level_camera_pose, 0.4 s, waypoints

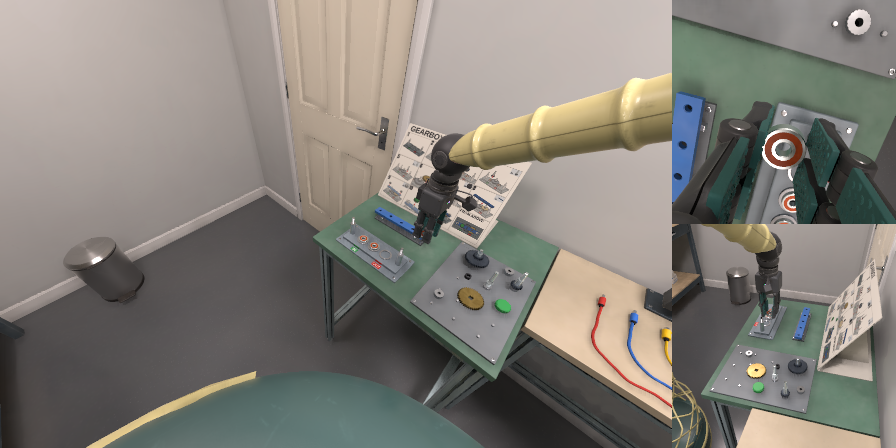R 250 495 496, 0 100 0, -72 0 -69, 27. Camera 641, 0 69 73, 100 0 0
R562624374500600500428500431027

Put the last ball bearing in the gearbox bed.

R541633380500600501429500429000
